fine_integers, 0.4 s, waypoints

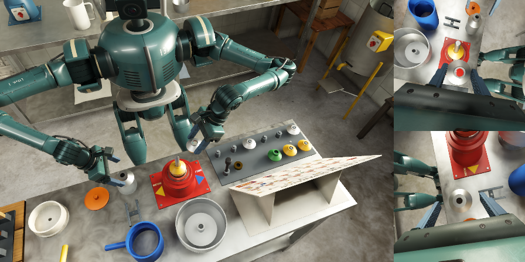R 347 -201 120, 1 49 -87, 100 0 0, 92. L 392 70 223, 0 -49 -87, -100 0 0, 54. Base. Camera 844 -93 926, -57 21 -80, 35 94 1
34749,-20071,12028,-19367,-19295,-5167,9176,39184,7042,22270,19332,-19302,5026,5397,0,0,0

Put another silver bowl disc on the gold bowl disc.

34736,-20076,12010,-19245,-19304,-5112,9176,40813,474,23615,19353,-19343,5146,4497,48,-10,-1
